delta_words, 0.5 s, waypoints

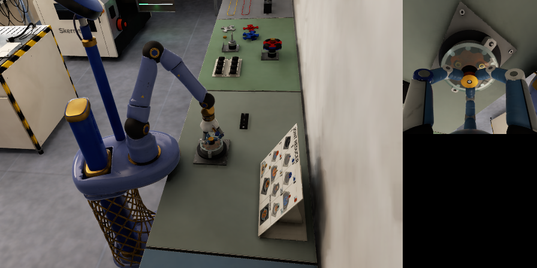R -60 1169 1319, 0 100 1, -99 0 10, 24, tips 0 -21 131, 17 9 132, -16 11 132. Base. Camera 1249, -6 65 76, 100 9 0

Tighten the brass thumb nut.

R up 1 away 1 ccw 7 open 1t500499500i501500500m499500500
